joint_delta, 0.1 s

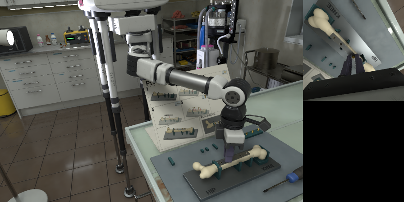R joints 28 95 -100 59 -80 84 -27, 902 6 90, 0 0 -100, 83 -55 0, 12. Torso joints 670. Base. Camera 1256 -398 552, -82 35 -45, 43 90 -7

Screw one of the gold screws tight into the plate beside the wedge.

R501494511498491506232500
